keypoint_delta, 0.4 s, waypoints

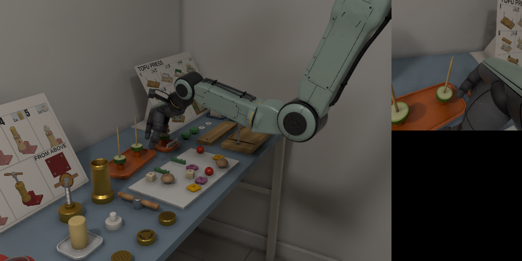R -151 486 1162, -36 93 -10, -28 -1 96, 40, tips 20 16 149, 19 96 150, 8 53 89, -13 49 79. Camera 577, 0 36 93, 100 0 0

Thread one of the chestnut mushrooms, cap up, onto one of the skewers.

R572521358512501489501502495t500501500i500499500m500500500r500500499
